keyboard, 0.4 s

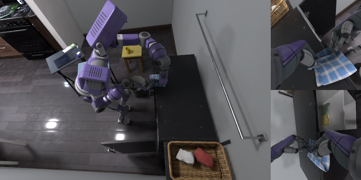R 7 913 633, 85 -8 51, 41 72 -56, 0, tips 14 41 124, 25 49 125, 4 52 127, -13 47 122. L 87 912 631, 2 91 42, 4 -42 91, 0, tips 14 -38 125, 17 -52 126, 3 -47 126, -12 -47 122. Base. Camera 1750, -13 84 52, 99 15 0

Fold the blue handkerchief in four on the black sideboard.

R> a1 f5 s2 i1 L> f4 s2
